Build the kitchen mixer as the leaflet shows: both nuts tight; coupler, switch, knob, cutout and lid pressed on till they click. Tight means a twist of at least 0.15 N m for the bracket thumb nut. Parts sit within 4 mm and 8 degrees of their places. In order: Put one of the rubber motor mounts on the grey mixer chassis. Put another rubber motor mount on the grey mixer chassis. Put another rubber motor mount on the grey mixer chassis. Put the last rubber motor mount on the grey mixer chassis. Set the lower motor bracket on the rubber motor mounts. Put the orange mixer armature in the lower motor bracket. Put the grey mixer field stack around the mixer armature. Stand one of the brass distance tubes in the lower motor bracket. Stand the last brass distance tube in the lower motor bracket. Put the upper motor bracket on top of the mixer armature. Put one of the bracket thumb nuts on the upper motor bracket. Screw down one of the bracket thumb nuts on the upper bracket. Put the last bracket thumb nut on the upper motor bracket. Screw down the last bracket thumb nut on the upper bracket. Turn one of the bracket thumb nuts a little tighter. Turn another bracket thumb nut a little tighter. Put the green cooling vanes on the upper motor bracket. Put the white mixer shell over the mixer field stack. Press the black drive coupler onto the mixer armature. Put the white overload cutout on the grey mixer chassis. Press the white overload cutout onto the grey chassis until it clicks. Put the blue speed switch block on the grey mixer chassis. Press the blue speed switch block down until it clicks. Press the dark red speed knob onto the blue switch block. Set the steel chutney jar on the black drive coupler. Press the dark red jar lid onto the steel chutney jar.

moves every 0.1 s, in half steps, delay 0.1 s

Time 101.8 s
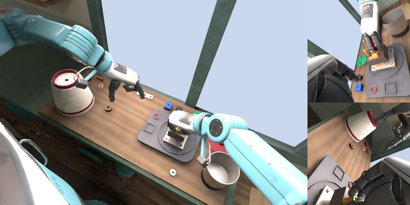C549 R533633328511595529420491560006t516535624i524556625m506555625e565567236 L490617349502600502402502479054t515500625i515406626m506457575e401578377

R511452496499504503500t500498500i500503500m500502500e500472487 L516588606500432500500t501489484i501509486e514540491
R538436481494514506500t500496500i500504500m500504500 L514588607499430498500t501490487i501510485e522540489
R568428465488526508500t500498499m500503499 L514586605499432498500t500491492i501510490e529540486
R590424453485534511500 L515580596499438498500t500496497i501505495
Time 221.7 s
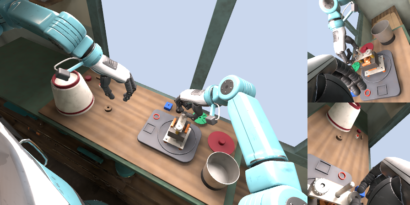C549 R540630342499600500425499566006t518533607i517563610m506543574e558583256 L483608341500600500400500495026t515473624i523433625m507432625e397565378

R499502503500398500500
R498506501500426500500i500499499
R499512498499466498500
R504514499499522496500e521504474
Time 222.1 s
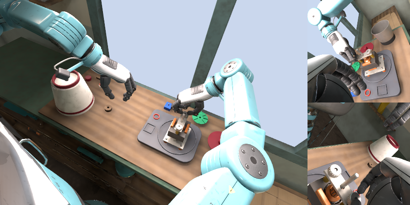C549 R539631343498600500401498511005t517532606i518562608m506543574e545581276 L483608341500600500400500495026t515473624i523433625m507432625e397565378

R504512499499568496500e560516419
R504510499499596498500t501500501e570518393
R505510496500610500500e560512389
R503510497500610500500t502499502i500499500e546500405
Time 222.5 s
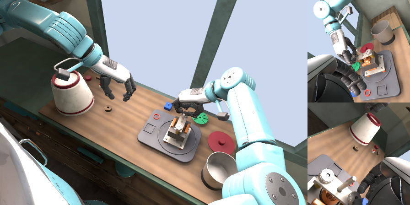C549 R540631343500600500417500556005t517533605i518562608m506543574e553582265 L483608341500600500400500495026t515473624i523433625m507432625e397565378

R503510495500600500500e532490426
R501508496503588501500t502499503e520496447
R499500496503566503500e510506465
R497494497503536501500t501498504
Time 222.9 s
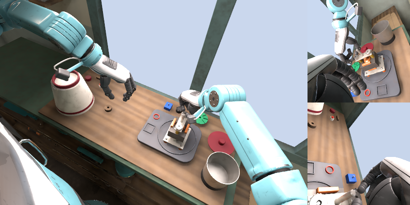C549 R541631343500600500474500597004t517534605i518562608m506543574e561581249 L483608341500600500400500495026t515473624i523433625m507432625e397565378

R497496499502484499500t501498503i500498499
R500498500500438500500t501498502
R501500502500414500500
R501500502501402502500i500501500
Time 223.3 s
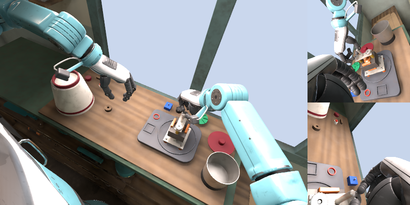C549 R540630342500600500453500588005t519533608i518561608m506543574e560582250 L483608341500600500400500495026t515473624i523433625m507432625e397565378

R498502501501396502500
R499502503500392500500t499499500
R497502503502398499500t499500499
R496506501502426499500t499501498
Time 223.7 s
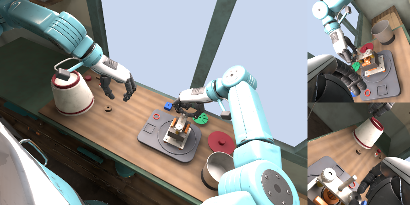C549 R540631343499600500406499533006t519531608i518562608m506543574e552583266 L483608341500600500400500495026t515473624i523433625m507432625e397565378

R497512499499464498500i500499500
R500512500499520496500t499503498
R502512499497568497500t499503498e556520422
R504510499499598498500t499504498e570518393
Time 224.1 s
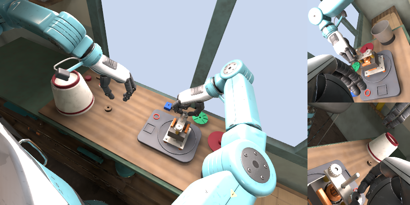C549 R540631343499600501403499523008t518530607i518562607m506543574e546582275 L483608341500600500400500495026t515473624i523433625m507432625e397565378

R504510499499610498500e561510391
R504510499500608500500t500505498i500499502e544502405
R504510499500600500500
R502508499503588501500t500506497
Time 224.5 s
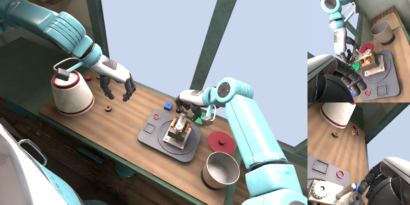C549 R540631343500600500451500587008t517530607i518562607m506543574e559582252 L483608340500600500400500495026t515473624i523433625m507432625e397565378

R501502497503566501500
R501496497500536500500i499499503
R502496499500484500500t501507496i499498502
R501498502499440498500t501505497
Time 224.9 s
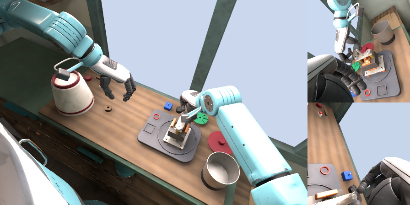C549 R540630342500600501477499597004t517534605i518562609m506543574e561581248 L483608341500600500400500495026t515473624i523433625m507432625e397565378

R501500502500414500500t501499501
R498502501500400500500t501497502
R498502501500394500500t500496502i500498499
R498502501500394500500
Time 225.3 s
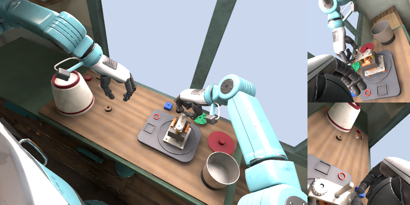C549 R540630343499600500424499565004t518534605i518562610m506543574e558583256 L483608341500600500400500495026t515473624i523433625m507432625e397565378

R498502501500400500500i500498499
R499508498500426500500i500498498
R499514498499464498500
R504512499499522496500i500500499e521504474
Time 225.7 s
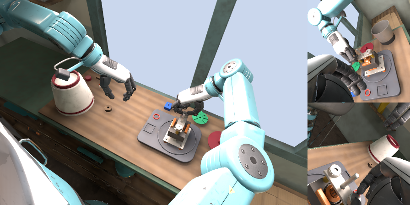C549 R539631343498600500401498510005t518532606i518560608m506543574e545581276 L483608341500600500400500495026t515473624i523433625m507432625e397565378

R506512500499568498500t500500501e561516418
R506510498499598498500
R506510498500610500500t500500502
R505510496500610500500i500500501
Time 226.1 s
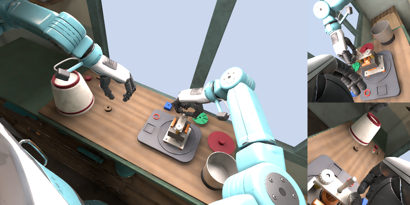C549 R540631343500600500417500556004t517533605i518561607m506543574e553582265 L483608340500600500400500495026t515473624i523433625m507432625e397565378

R504510494501600502500t500499503
R503510495503588501500
R501502497503566501500e510502467
R501496497503536501500t501498503
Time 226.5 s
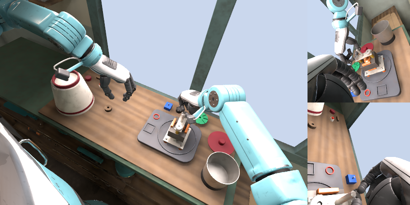C549 R540631343501600501470500595004t517534606i518562608m506543574e560581250 L483608341500600500400500495026t515473624i523433625m507432625e397565378

R501496497501484502500t501497502
R499498498500440500500
R498500501500414500500
R499500503500402500500
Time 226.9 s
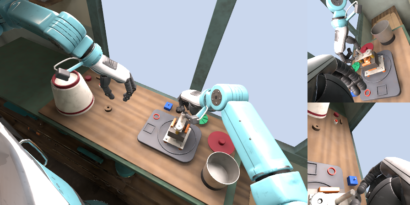C549 R540630342500600500453500588005t518532608i518561608m506543574e560582250 L483608341500600500400500495026t515473624i523433625m507432625e397565378

R499500503501394502500t500500499
R499500503501392502500t500501499
R497500503502400499500t500501499
R496498501501436497500t500501499
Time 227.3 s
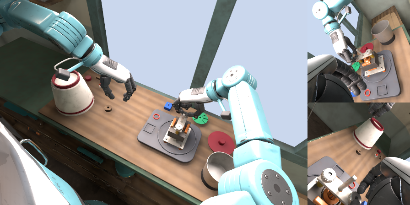C549 R540630343498600500406498533006t518532607i518561608m506543574e552583267 L483608341500600500400500495026t515473624i523433625m507432625e397565378

hold
R504500499499496498500
hold
hold
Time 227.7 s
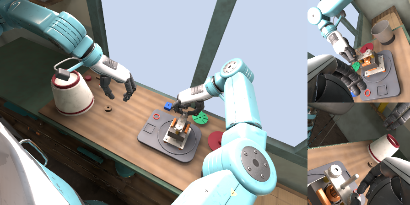C549 R540630343499600501401499514005t518533606i518561608m506543574e546581276 L483608340500600500400500495026t515473624i523433625m507432625e397565378

R500500500
hold
hold
hold
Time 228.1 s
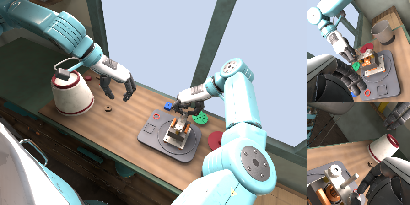C549 R540630343499600500401499514005t518533606i518561608m506543574e546581276 L483608341500600500400500495026t515473624i523433625m507432625e397565378

R500508500500492500500
R500514500500490500500
R503514501499524498500
R503512501499566498500e554518423
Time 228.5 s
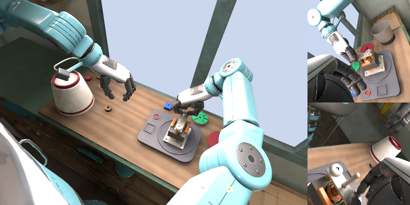C549 R540631343499600500401499517005t518532606i518561607m506543574e546582275 L483608341500600500400500495026t515473624i523433625m507432625e397565378

R506512498500596500500e568518393
R506512498501610502500t499500501
R503512497501608502500
R503510497501600502500t499500502
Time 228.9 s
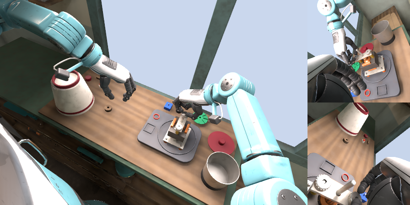C549 R540631343501600501430500572005t518533605i518561607m506543574e556583259 L483608340500600500400500495026t515473624i523433625m507432625e397565378

R503510497501588502500t500500502i499500502
R503502497501564502500
R501498497501534502500t501499502
R502498499500484500500
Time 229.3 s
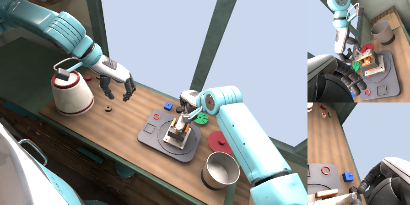C549 R540631342500600501478499598004t517533607i518561608m506543574e561582248 L483608341500600500400500495026t515473624i523433625m507432625e397565378

R502500499500440500500
R500500500500414500500t500500499
R498500501500402500500
R496502501500394500500i500499499
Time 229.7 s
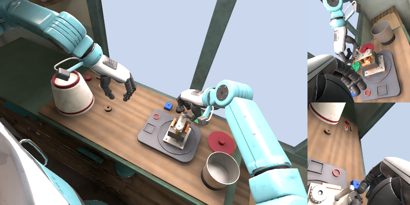C549 R541630342500600501438499579005t518533607i518562609m506543574e559583252 L483608341500600500400500495026t515473624i523433625m507432625e397565378

R497502503500392500500
R499502503500398500500
R498506501500428500500
R497512499499466498500
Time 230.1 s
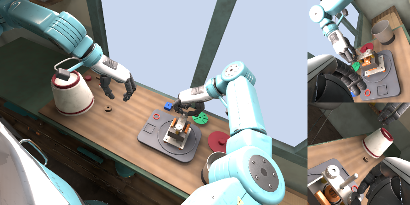C549 R540631343498600501402498518005t518533606i518561608m506543574e549582272 L483608341500600500400500495026t515473624i523433625m507432625e397565378

R502512499499520496500e518502477
R504512501499566496500e556514422
R506512498499596498500e570518393
R503510497500610500500t501499502i500499499
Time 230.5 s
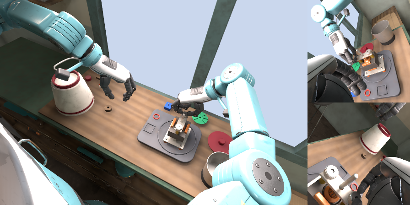C549 R540631343500600501408499539004t517533605i518562608m506543574e550582270 L483608341500600500400500495026t515473624i523433625m507432625e397565378

R503510497500610500500
R503510497501600502500t501498503
R501508496503588501500i500498499
R499500496503566501500t501498504e510502467
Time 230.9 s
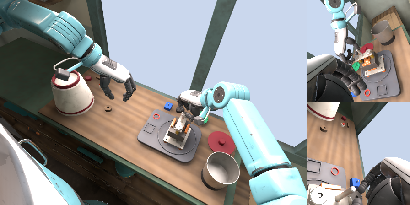C549 R541631343500600500458500591004t517534605i518563608m506543574e560582252 L483608340500600500400500495026t515473624i523433625m507432625e397565378

R499494498503536501500t502497504
R499496498501484502500i501497499
R497498499500438500500i500499500
R499500503500414500500t501497501
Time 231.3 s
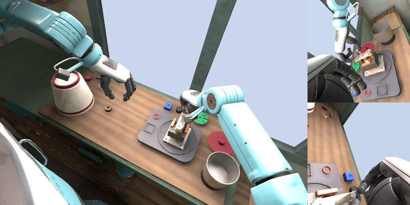C549 R541630342500600500466500594004t519533607i518561607m506543574e561582249 L483608341500600500400500495026t515473624i523433625m507432625e397565378

R499500503500402500500t500498501i500501501
R499502503501396502500t499498500
R496500501503392501500t499501498
R496500501502398499500
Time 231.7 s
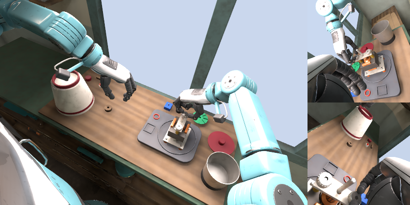C549 R540631343499600500414499550007t519531608i518561608m506543574e555584261 L483608341500600500400500495026t515473624i523433625m507432625e397565378

R498506501499426498500t499502499
R498512501499464498500t499502499
R501514502499520496500
R501514502499568496500t499502500e556520422
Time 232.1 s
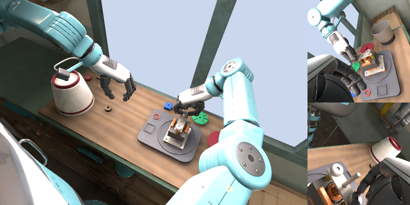C549 R540631343498600501401498511007t518531606i518562608m506543574e545581277 L483608341500600500400500495026t515473624i523433625m507432625e397565378

R502512499499598498500i499500500e570520393
R502512499500610500500t500503500e560514389
R502512499500608500500i499501501e544502405
R499510498501600502500
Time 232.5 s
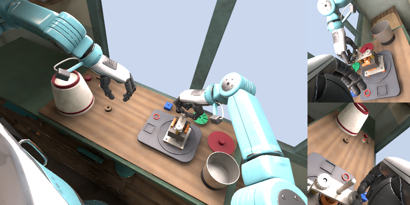C549 R541631343500600500430500572005t517532606i518560606m506543574e556583259 L483608340500600500400500495026t515473624i523433625m507432625e397565378

R499508498503588501500i499501503
R498502501503564501500i499502503
R498496501502534499500
R498496501500484500500
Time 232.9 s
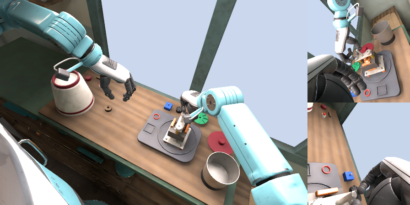C549 R541631342500600501477499597004t517532607i518560607m506543574e561581249 L483608340500600500400500495026t515473624i523433625m507432625e397565378

R499498503500440500500t501501500
R499500503500414500500t500499500
R499500503502402499500
R496500501502394499500
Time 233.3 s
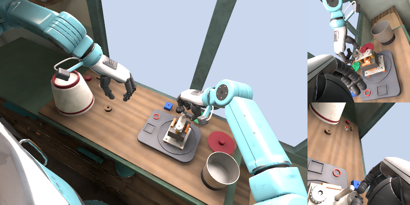C549 R540630342500600500438500579005t517534606i518562609m506543574e559582253 L483608341500600500400500495026t515473624i523433625m507432625e397565378

R498502501500392500500i500499499
R498502501500398500500
R498506501500428500500
R500512500499466498500
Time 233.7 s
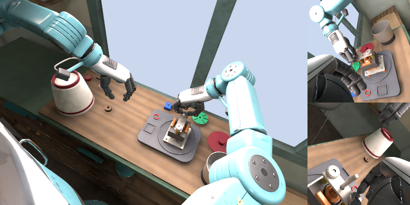C549 R540631343498600501402498518005t517533606i518562608m506543574e549582272 L483608341500600500400500495026t515473624i523433625m507432625e397565378

R504512501499520496500e516504478
R504512501499568496500e556516422
R504510499499596498500t500499502e570518393
R503510497500606500500i500499499e559512392
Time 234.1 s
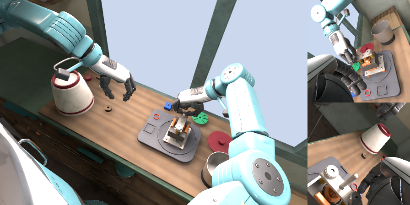C549 R540631343500600501408499539004t517534605i518562608m506543574e550582270 L483608341500600500400500495026t515473624i523433625m507432625e397565378

R503510497500606500500t501498503e545500407
R503510497501600502500
R501508496503590501500t502497503i500498499
R499502496503568501500t502497504e510508467
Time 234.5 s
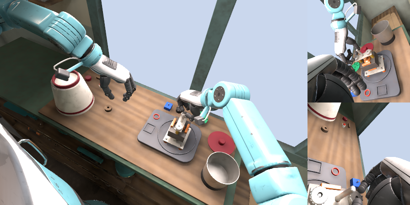C549 R541631343500600500457500590004t517534605i518563608m506543574e559582252 L483608340500600500400500495026t515473624i523433625m507432625e397565378

R499494496503538501500
R499496498501490502500
R500498500500444500500t501497503
R501500502500414500500
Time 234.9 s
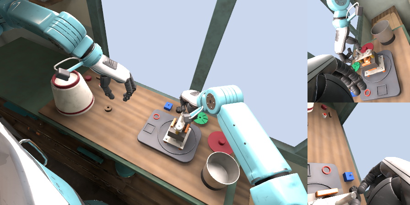C549 R540630342500600500468500595005t519532608i518561607m506543574e561582249 L483608341500600500400500495026t515473624i523433625m507432625e397565378

R501502502503402501500t500498501i500500501
R496500501503396501500t499501498
R496498501500394500500
R499500503499396498500t499502498
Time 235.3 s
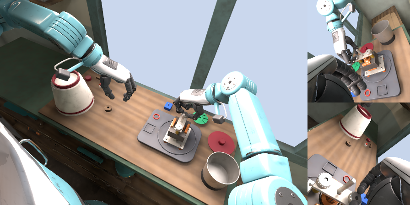C549 R540631342499600500414499552006t518531608i518561608m506543574e556584260 L483608341500600500400500495026t515473624i523433625m507432625e397565378

R498506501500422500500
R498512501499460498500
R502514499499516496500
R504512501499564496500e555518425
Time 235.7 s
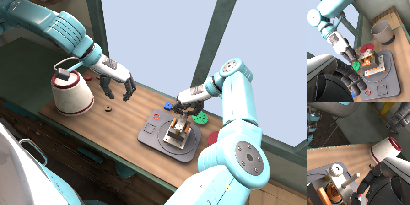C549 R539631343498600500401498510005t518532606i518561608m506543574e544581278 L483608341500600500400500495026t515473624i523433625m507432625e397565378

R506512498499594498500e570520393
R505512496500610500500e562514389
R505512496500610500500e547504402
R505510496500602500500
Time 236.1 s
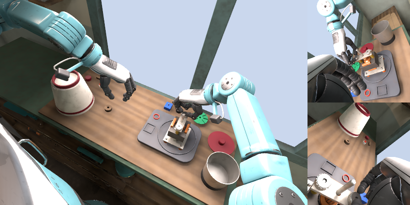C549 R540631343500600500429500570005t517533605i518562608m506543574e556584260 L483608340500600500400500495026t515473624i523433625m507432625e397565378

R503510497503590501500
R501504496503568501500t501499502
R501496496503540501500
R501496497500490500500
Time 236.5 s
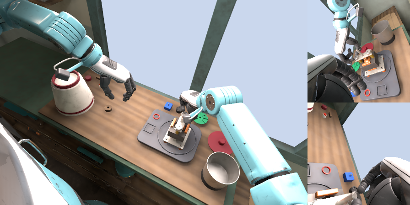C549 R540631343500600501476499597005t517533606i518562608m506543574e561582249 L483608341500600500400500495026t515473624i523433625m507432625e397565378

R502498499500442500500t501499501i499499499
R500500500500414500500i500499499
R499500503500402500500t500500499i500499499
R497500503500396500500
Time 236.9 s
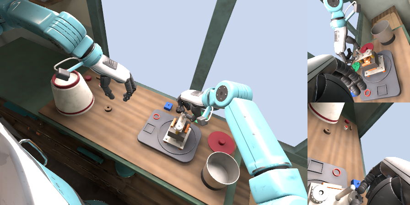C549 R541631342500600500439500580005t518532607i518561608m506543574e559582252 L483608341500600500400500495026t515473624i523433625m507432625e397565378

R497500503501394502500
R496498501500398500500
R498498501502432499500
R498498501499472498500
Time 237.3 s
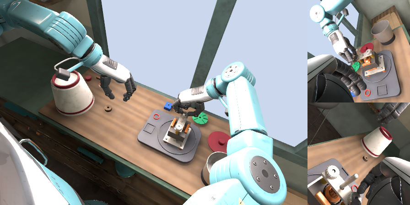C549 R540630343498600500402498520005t518532606i518561607m506543574e549582272 L483608341500600500400500495026t515473624i523433625m507432625e397565378

hold
R502500499
hold
R500504500500496500500
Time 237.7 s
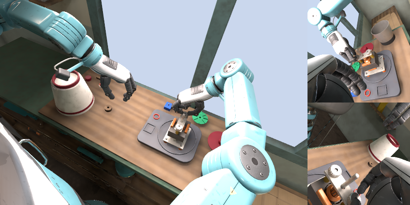C549 R540630343499600500401499514005t518532606i518561607m506543574e546581276 L483608341500600500400500495026t515473624i523433625m507432625e397565378

R502510499500486500500
R502514499500500500500
R503512501499544498500i500500501e541512446
R502512499499582498500e569518403
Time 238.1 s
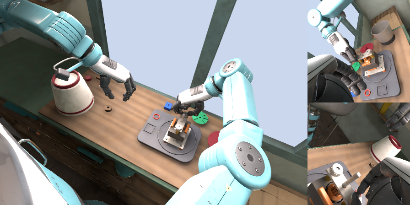C549 R540631343499600500402499522004t518533605i518560606m506543574e548581273 L483608341500600500400500495026t515473624i523433625m507432625e397565378

R504510499500602500500e566518389
R504510499501610502500t499499502i499502502e554510396
R503510497503606501500t500499502e541496413
R503510497503596501500i499503503e527490436
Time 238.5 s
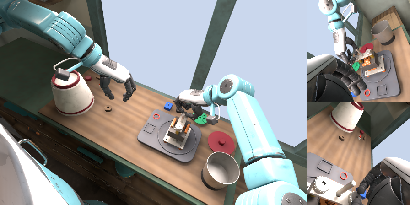C549 R540631343500600500436500577003t517533605i518560606m506543574e557583257 L483608340500600500400500495026t515473624i523433625m507432625e397565378

R501506497501580502500e514500460
R501500497501556502500i499503503
R500496500501516502500t501498502i499504503
R500498500500464500500t501498502
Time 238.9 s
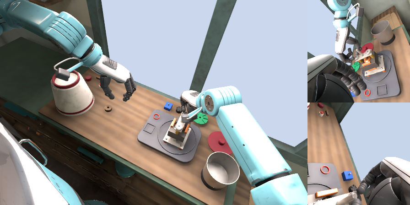C549 R540631342500600501478499598004t517533607i518561608m506543574e561581248 L483608341500600500400500495026t515473624i523433625m507432625e397565378

R498500501500426500500t500499500
R499500503500408500500t500500499i500499499
R499500503500398500500
R498500501500394500500
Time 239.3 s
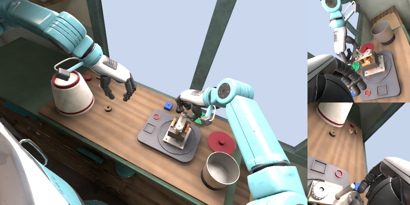C549 R540631342500600500433500574007t518532607i517563609m506543574e559583254 L483608341500600500400500495026t515473624i523433625m507432625e397565378

R498500501500392500500i501498499
R498504501500408500500
R498510501500440500500i500499499
R500514500499486498500
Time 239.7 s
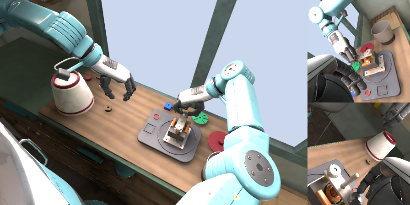C549 R540631343498600501401498514005t518532606i518561608m506543574e547582274 L483608341500600500400500495026t515473624i523433625m507432625e397565378

R502512499499542496500
R504512499499582496500e566522406
R506512498499604498500t500501501i500500501e566516389
R505510496500612500500e556506395
